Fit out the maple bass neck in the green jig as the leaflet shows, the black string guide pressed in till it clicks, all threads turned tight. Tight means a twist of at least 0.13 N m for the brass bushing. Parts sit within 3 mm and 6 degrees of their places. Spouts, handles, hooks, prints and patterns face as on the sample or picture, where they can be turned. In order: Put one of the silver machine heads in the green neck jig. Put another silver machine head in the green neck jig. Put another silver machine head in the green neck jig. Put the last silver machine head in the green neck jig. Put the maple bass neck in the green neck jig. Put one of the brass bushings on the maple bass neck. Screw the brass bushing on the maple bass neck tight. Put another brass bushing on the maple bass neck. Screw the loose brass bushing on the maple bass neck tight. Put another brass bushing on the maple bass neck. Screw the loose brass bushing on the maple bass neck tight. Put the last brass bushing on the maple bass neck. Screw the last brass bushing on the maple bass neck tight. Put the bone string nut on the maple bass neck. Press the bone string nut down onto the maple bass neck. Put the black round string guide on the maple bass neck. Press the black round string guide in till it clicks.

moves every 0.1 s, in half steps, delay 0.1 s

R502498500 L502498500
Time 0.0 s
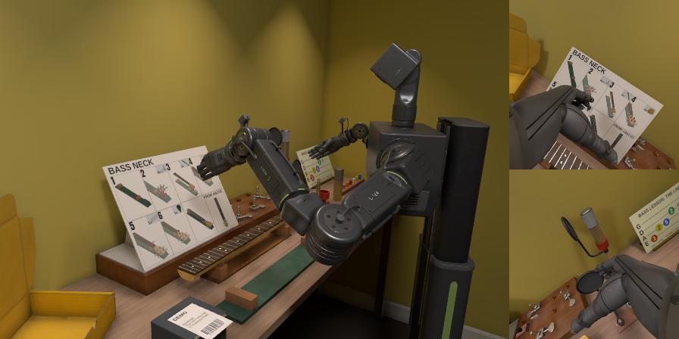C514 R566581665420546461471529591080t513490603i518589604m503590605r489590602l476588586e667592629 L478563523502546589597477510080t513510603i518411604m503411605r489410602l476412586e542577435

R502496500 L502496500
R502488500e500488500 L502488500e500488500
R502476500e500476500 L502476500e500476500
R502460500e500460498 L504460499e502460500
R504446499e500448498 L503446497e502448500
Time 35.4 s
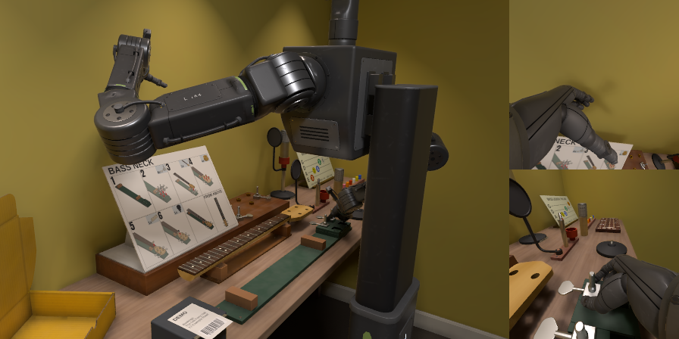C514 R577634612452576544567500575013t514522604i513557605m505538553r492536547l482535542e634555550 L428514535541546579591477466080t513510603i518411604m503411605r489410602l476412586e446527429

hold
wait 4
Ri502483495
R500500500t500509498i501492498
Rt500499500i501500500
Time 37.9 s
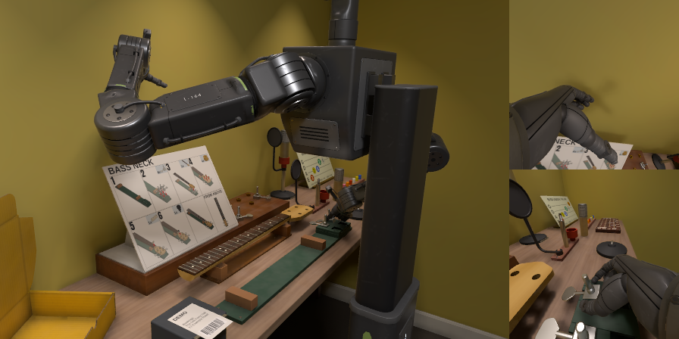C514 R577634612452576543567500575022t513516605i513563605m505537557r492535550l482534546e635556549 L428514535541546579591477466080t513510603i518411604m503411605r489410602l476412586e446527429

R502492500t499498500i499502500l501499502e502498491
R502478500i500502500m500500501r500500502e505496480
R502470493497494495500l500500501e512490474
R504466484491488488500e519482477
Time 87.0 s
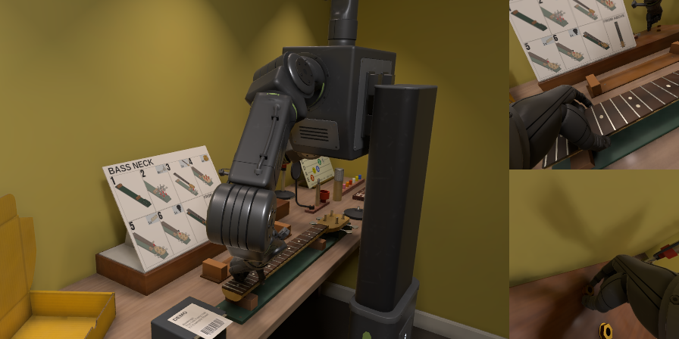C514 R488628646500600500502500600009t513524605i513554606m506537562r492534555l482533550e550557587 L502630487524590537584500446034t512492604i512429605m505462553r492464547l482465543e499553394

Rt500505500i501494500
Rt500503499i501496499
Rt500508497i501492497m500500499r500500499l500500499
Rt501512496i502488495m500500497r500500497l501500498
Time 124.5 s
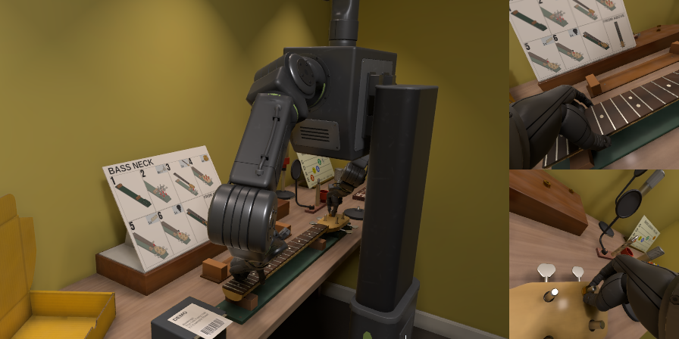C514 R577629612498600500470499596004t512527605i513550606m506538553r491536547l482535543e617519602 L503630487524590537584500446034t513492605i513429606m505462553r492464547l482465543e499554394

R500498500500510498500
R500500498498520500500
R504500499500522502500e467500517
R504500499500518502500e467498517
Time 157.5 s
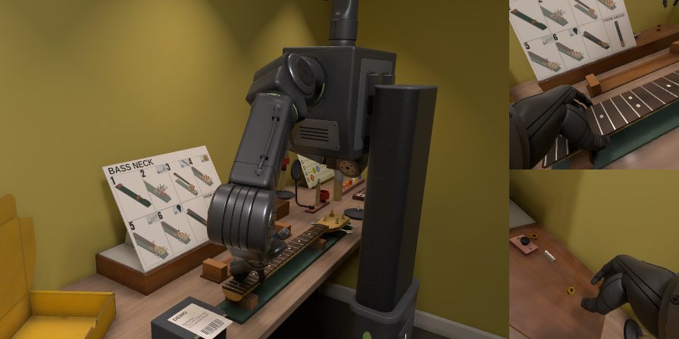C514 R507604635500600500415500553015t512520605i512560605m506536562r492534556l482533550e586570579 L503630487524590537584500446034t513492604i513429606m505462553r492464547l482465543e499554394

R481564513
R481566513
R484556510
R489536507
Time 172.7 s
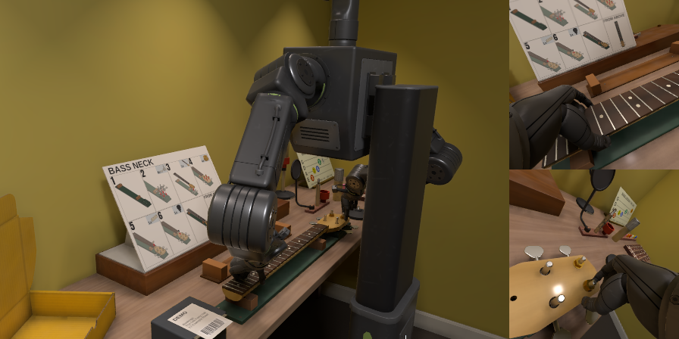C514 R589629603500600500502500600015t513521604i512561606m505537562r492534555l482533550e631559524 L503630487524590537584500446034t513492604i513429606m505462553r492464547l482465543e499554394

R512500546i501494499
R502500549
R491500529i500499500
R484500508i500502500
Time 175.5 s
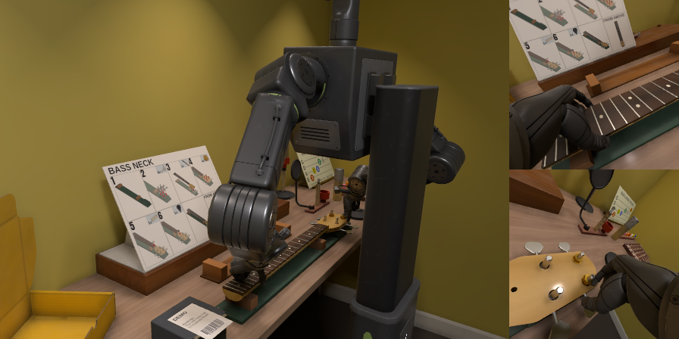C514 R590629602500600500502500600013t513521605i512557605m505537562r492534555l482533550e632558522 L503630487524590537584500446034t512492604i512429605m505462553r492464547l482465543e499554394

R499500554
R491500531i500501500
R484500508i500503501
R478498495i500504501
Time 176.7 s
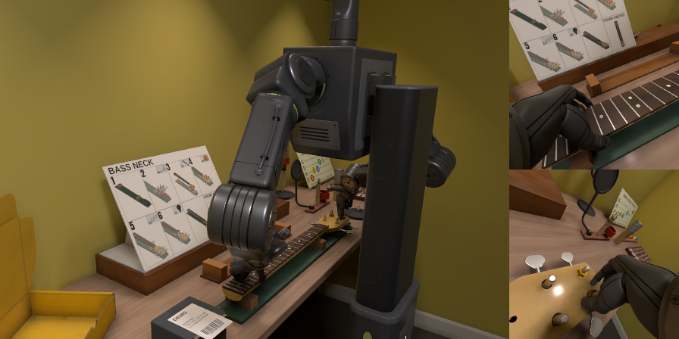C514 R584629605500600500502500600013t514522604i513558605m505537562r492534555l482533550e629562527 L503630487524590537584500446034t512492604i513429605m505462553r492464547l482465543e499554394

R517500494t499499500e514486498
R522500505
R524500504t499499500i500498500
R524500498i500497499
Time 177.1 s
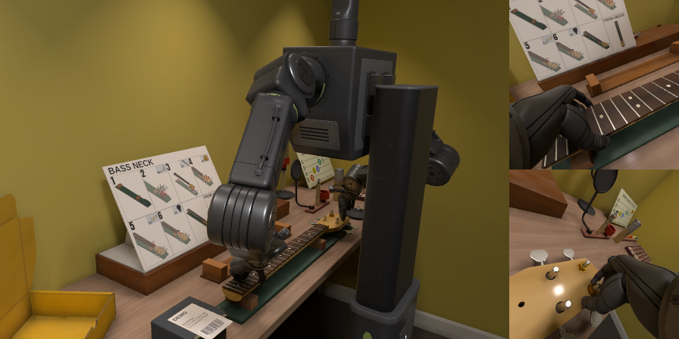C514 R586629604500600500502500600014t513522604i513560606m505537562r492534555l482533550e630560525 L503630487524590537584499446034t512492604i513429605m505462553r492464547l482465543e499554394

R522500490i500496499
R518500489
R515500519i500494499
R512500546
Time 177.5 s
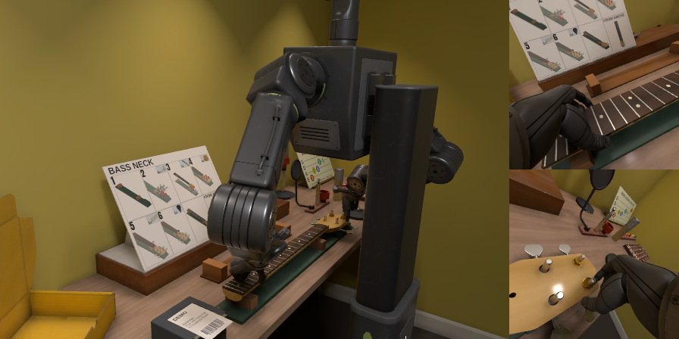C514 R589629603500600500502500600015t513521604i512561606m505537562r492534555l482533550e632558524 L503630487524590537584500446034t512492604i512429605m505462553r492464547l482465543e499554394

R502500549i500494499
R491500529i500500501
R483500506i500502501
R478500495
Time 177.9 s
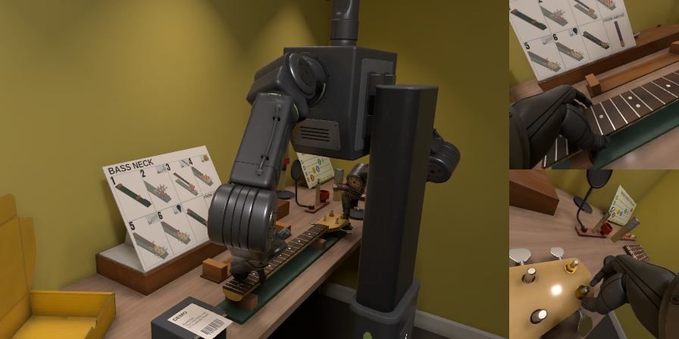C514 R590629609500600499502501600013t512520605i513556605m505537562r492534555l482533550e632559529 L503630487524590537584500446034t512492604i512429605m505462553r492464547l482465543e499554394

R476500496
R476500502t502502500
R480500511
R482500511t503503500
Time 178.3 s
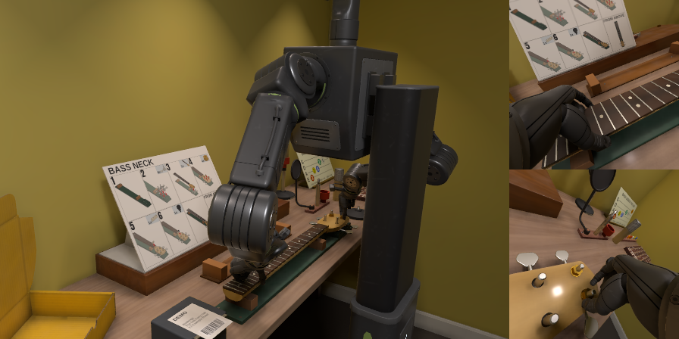C514 R587629608500600500502500600015t511519605i513557606m505537562r492534555l482533550e631561528 L503630487524590537584500446034t513492604i512429605m505462553r492464547l482465543e499554394

R485500483
R488500454t503506499
R498500453
R507500471t500501500
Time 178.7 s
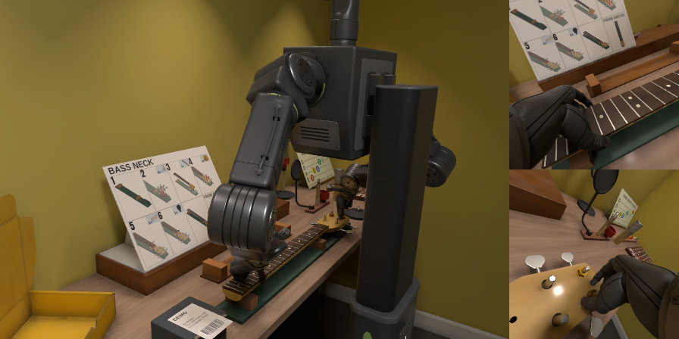C514 R584629605500600500502500600013t514522604i513558606m505537562r492534555l482533550e629562527 L503630487524590537584500446034t512492604i513429605m505462553r492464547l482465543e499554394

R517500494t499499500
R522500505e516486506
R524502504t499499500i499498499
R526502497t499499500
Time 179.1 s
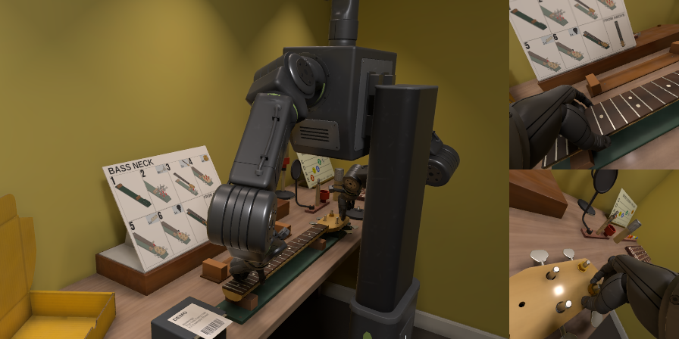C514 R586629604500600500502500600014t513522604i513560606m505537562r492534555l482533550e630560524 L503630487524590537584499446034t512492604i513429605m505462553r492464547l482465543e499554394

R524500490
R520500489i500496499
R515500519i500495499
R511500549i500494499
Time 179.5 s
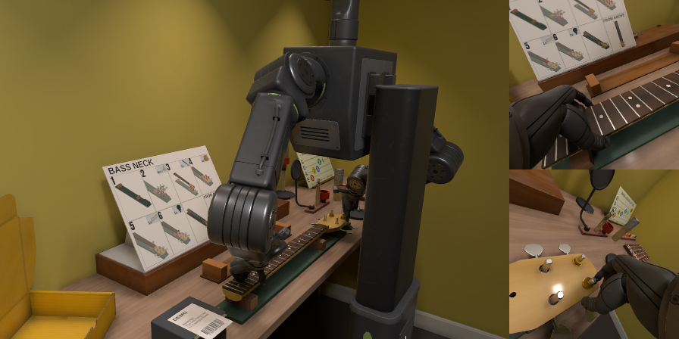C514 R589629603500600500502500600015t513521604i512561606m505537562r492534555l482533550e632558524 L503630487524590537584500446034t512492604i512429605m505462553r492464547l482465543e499554394

R502500549i500495499
R491500529i500499500
R483500506i500501500
R478500495i500502501
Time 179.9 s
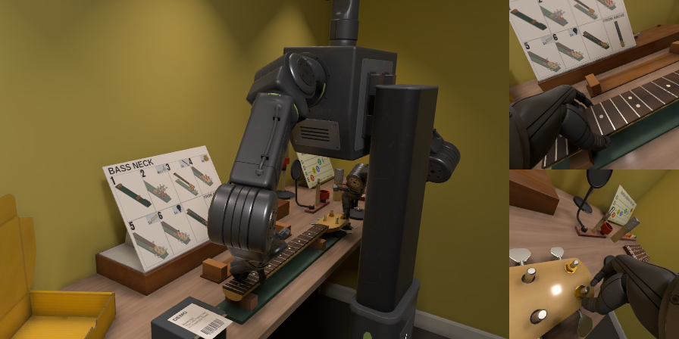C514 R590629609500600499502501600014t512520604i513556605m505537562r492534555l482533550e632559529 L503630487524590537584500446034t512492604i512429605m505462553r492464547l482465543e499554394

R476500496
R476500502t503501500
R478500510t504502500
R482500511t504503500
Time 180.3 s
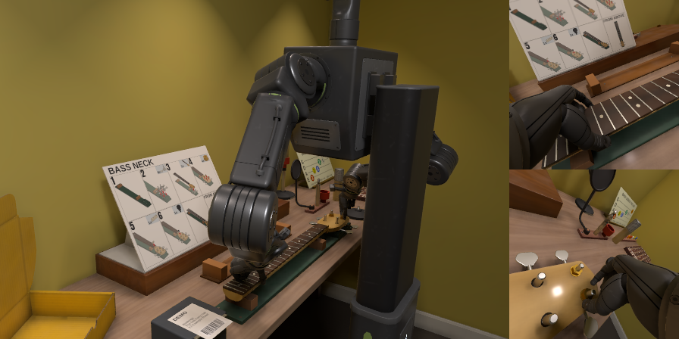C514 R587629608500600500502500600016t510518605i513558606m505537562r492534555l482533550e631560529 L503630487524590537584500446034t513492604i512429605m505462553r492464547l482465543e499554394

R483500484t504505500
R488500454e499494463
R498500453t501505499
R509500471t499501500
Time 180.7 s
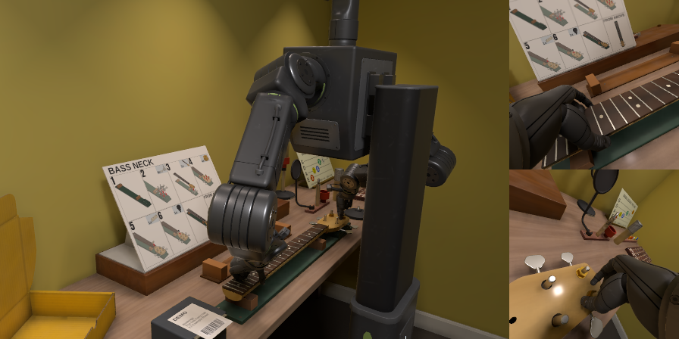C514 R584629605500600500502500600013t514522605i513558606m505537562r492534555l482533550e629561528 L503630487524590537584500446034t512492604i512429605m505462553r492464547l482465543e499554394

R517500494t498499500
R520502505i500498499
R524502504
R526502497
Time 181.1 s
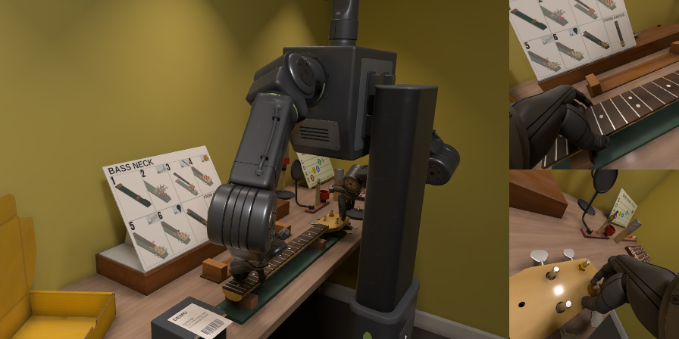C514 R586629603500600500502500600014t513522605i513559606m505537562r492534555l482533550e631560525 L503630487524590537584500446034t513492604i513429605m505462553r492464547l482465543e499554394

R524500490t500499500i500497500
R520500489
R515500517i500494499
R512502546
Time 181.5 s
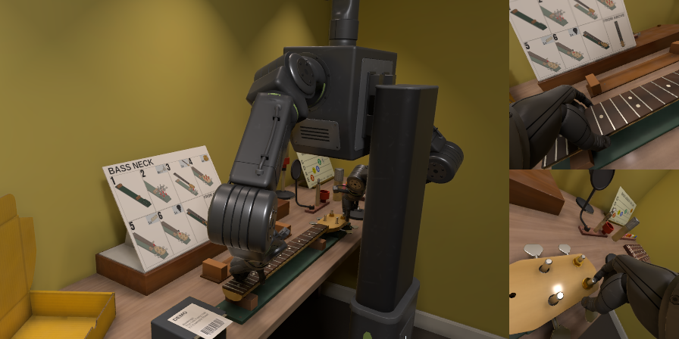C514 R589629603500600500502500600015t513521605i513561606m505537562r492534555l482533550e632558524 L503630487524590537584500446034t512492604i512429605m505462553r492464547l482465543e499554394

R502502549i500494499
R491500529i499500500
R483500506i500502501
R477500498t502504500
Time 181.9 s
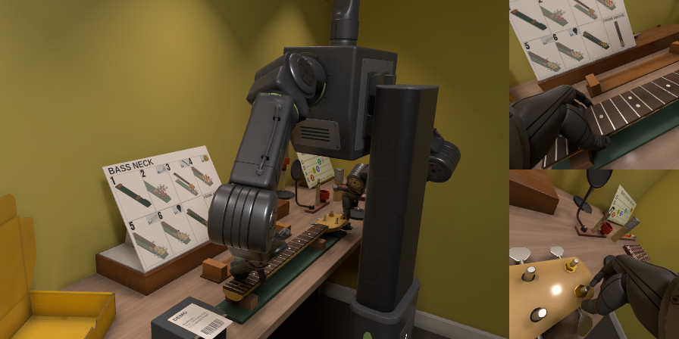C514 R590629608500600499502501600016t510517605i513555605m505537562r492534555l482533550e633558529 L503630487524590537584500446034t512492604i512429605m505462553r492464547l482465543e499554394

R475500498t504505500i500503501
R476500502
R480502509t502503499
R483502515t503504499i500501500
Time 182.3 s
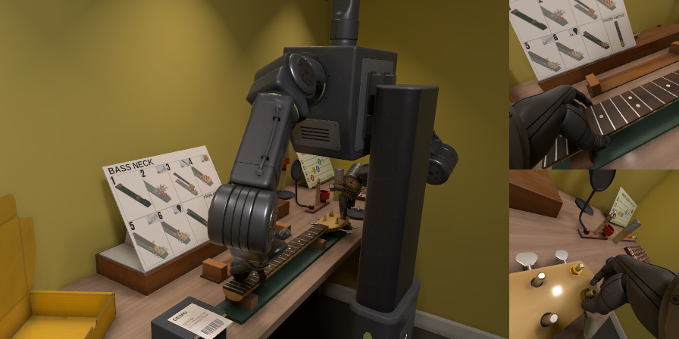C514 R587629608500600500502500600016t511518605i513558606m505537562r492534555l482533550e631560529 L503630487524590537584500446034t513492604i512429605m505462553r492464547l482465543e499554394

R488502516t503505499
Rt503507499
Rt501508499i499502500
Rt500508499
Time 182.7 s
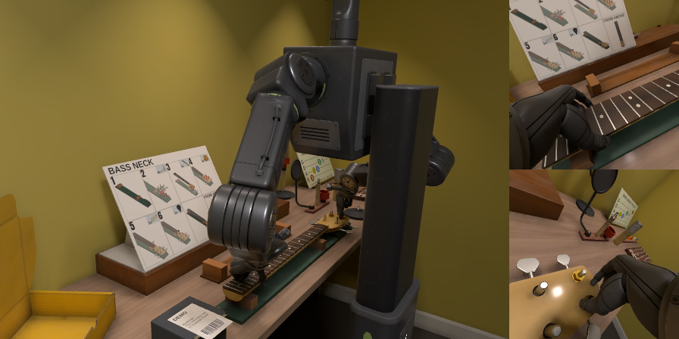C514 R585629610500600500502500600016t515518605i513557605m505537562r492534555l482533550e630562531 L503630487524590537584500446034t513492605i513429605m505462553r492464547l482465543e499554394

hold
Rt498506499
Ri500502500
R500500484t497504499
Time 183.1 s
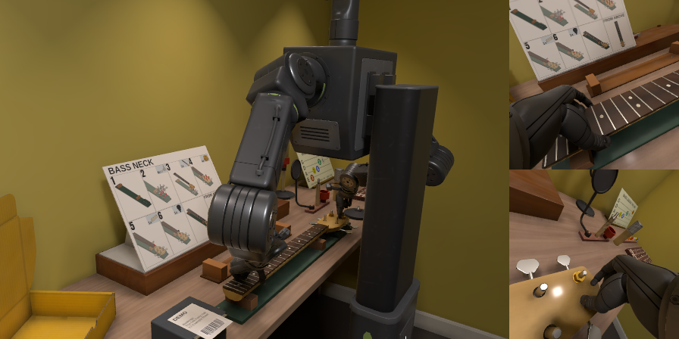C514 R585629610500600500502500600012t516523605i512557605m505537562r492534555l482533550e629562531 L503630487524590537584500446034t513492605i513429605m505462553r492464547l482465543e499554394

R496500453t496503499
R498500443e505488453
R506500457t496499499
R514500482t499497501i500499500
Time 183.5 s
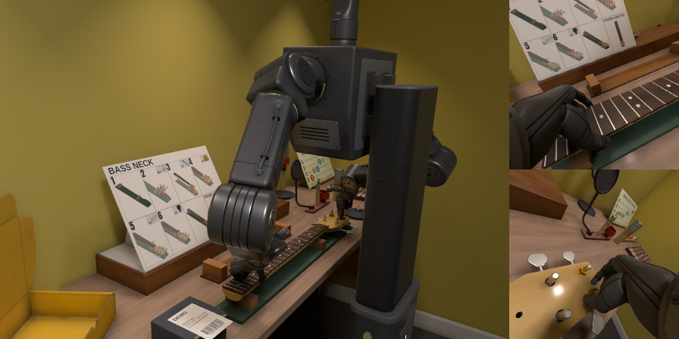C514 R584629604500600500502500600010t512526604i513560605m505537562r492534555l482533550e629561527 L503630487524590537584500446034t513492605i513429605m505462553r492464547l482465543e499554394

R519500501t501496501
R522502507i500498500
R525502502t501498500i499497499
R525502494
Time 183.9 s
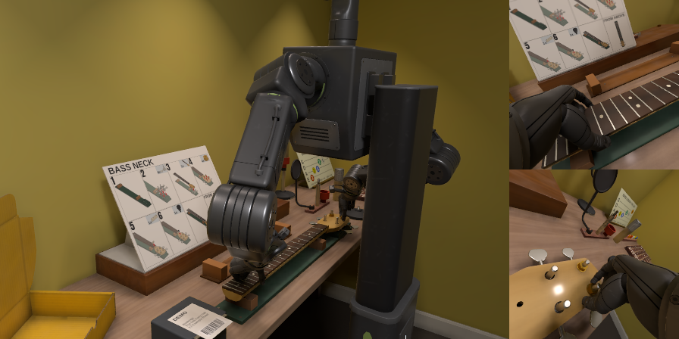C514 R586629604500600500502500600014t512522604i513560606m505537562r492534555l482533550e631559525 L502630487524590537584500446034t512492604i513429605m505462553r492464547l482465543e499554394

R521502486i499496499
R517500502
R515502535i500494499
R509502549i501493499
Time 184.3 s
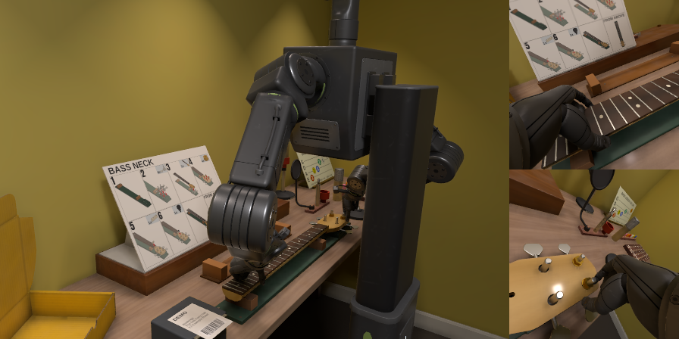C514 R590629603500600500502500600015t512521604i512560605m505537562r492534555l482533550e633558524 L503630487524590537584500446034t512492604i512429605m505462553r492464547l482465543e499554394

R498500540i500496500
R486500518i500499501
R480500501t501505499
R474500496t503511498i501497499m500500498r500500498l500500498
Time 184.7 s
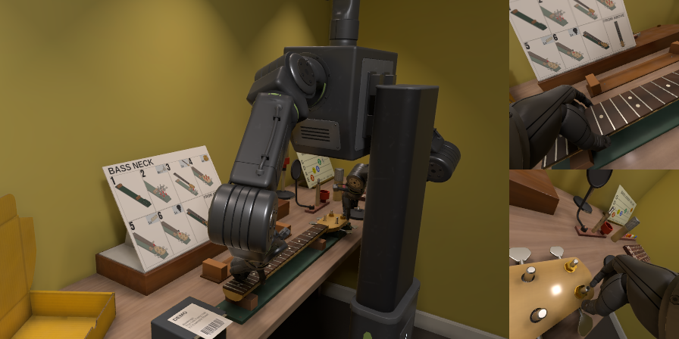C514 R590629608500600499502501600015t510517605i513554605m505537562r492534555l482533550e633559529 L503630487524590537584500446034t512492604i512429605m505462553r492464547l482465543e499554394

R475500500t502510499i501495499m500500497
R477500506t503500501i500504501m500500501r500500501l500500501
R479500514i499506501m500500502l500500501
R479500499t508499501
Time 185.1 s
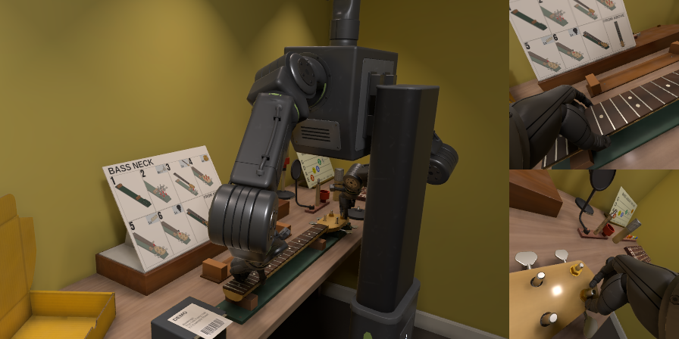C514 R587629608500600500502500600012t506520604i513554605m505537561r492533555l482533549e631560529 L503630487524590537584500446034t512492605i512429605m505462553r492464547l482465543e499554394

R479502466t509502500i499503500
R483502451t511505500
R498502461t509505499e504490468
R512502482t503502500
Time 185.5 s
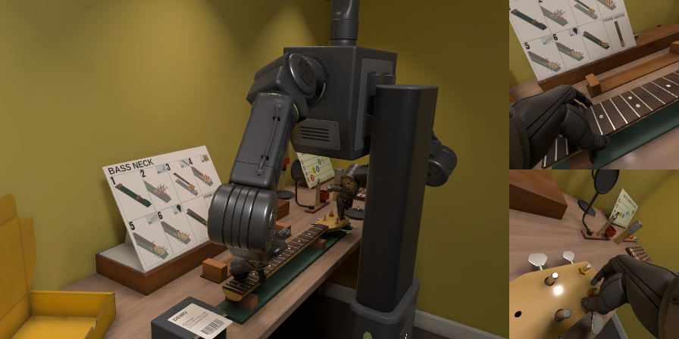C514 R584629604500600500502500600014t514521605i512559605m505537562r492534556l482533550e630561527 L503630487524590537584500446034t512492605i512429605m505462553r492464547l482465543e499554394

R521502501t498500500
R524502504t496499500i500499500
R525502502
R525502494i499498500
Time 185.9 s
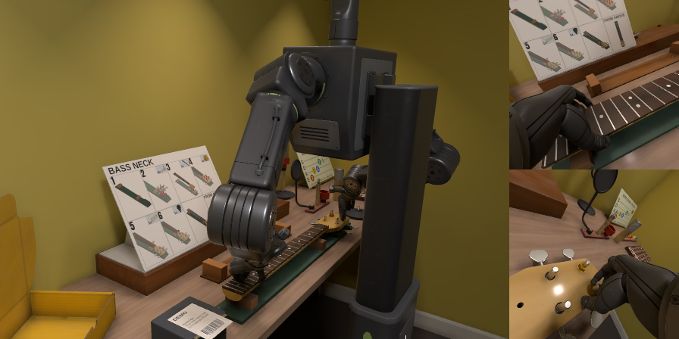C514 R586629604500600500502500600014t514522604i513559605m505537562r492534556l482533550e631559526 L503630487524590537584500446034t513492605i513429605m505462553r492464547l482465543e499554394

R525502485
R521502501
R517502535i500495499
R509502549i500494499
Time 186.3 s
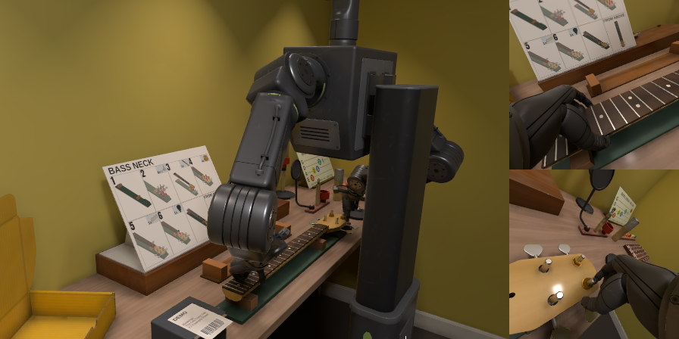C514 R589629603500600500502500600015t513521604i512561606m505537562r492534556l482533550e633558524 L503630487524590537584500446034t512492604i512429605m505462553r492464547l482465543e499554394

R498502540
R486502516i500499500
R479502499
R476502496t500501500i500501500
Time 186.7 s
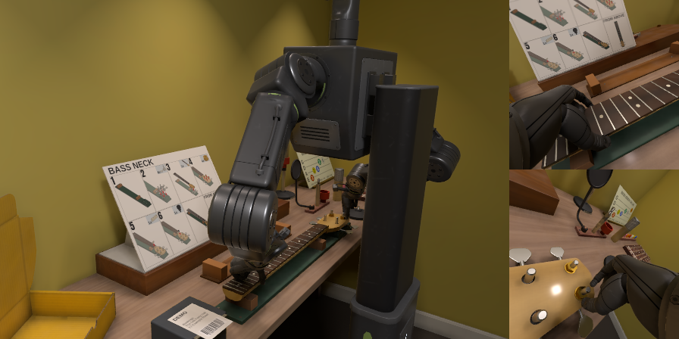C514 R590629608500600499502501600013t512520604i513555605m505537562r492534556l482533550e633558530 L503630487524590537584500446034t512492605i512429605m505462553r492464547l482465543e499554394

R475502498t501501500i500501500
R477502506t502501500i500502500
R479502514t504501501i500502501
R487500507t507501501i500504501
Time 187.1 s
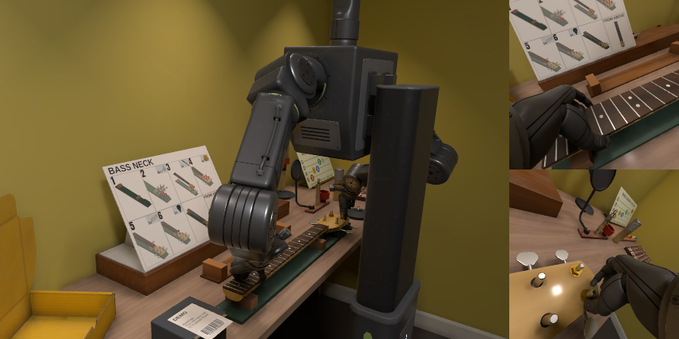C514 R587629608500600500502500600015t507519604i513556605m505537562r492534556l482533550e631560530 L503630487524590537584500446034t513492605i512429605m505462553r492464547l482465543e499554394

R501500487t510503500i500504501
R509500477t512505500i500505501
R509500479t510506499i500504500
Rt501502500
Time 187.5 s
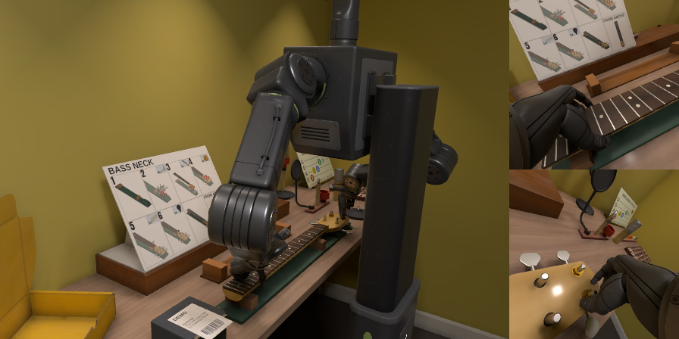C514 R587629607500600500502500600017t516519605i513561606m505537562r492534556l482533550e631560529 L503630487524590537584500446034t512492605i512429605m505462553r492464547l482465543e499554394

Rt497500500
Rt496499500i500499500
Rt497499500i499498500
hold
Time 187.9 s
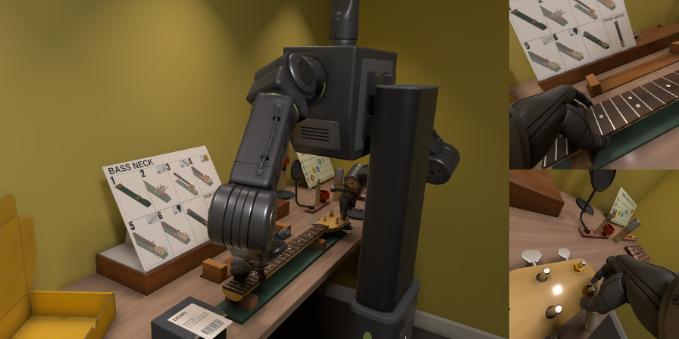C514 R587629606500600500502500600017t514520605i513562606m505537562r492534556l482533550e631559527 L503630487524590537584500446034t512492605i512429605m505462553r492464547l482465543e499554394

R500500500500484500500i499497500
R500500500500458500500e551452545
R500502500500430500500
R500502498499414502500
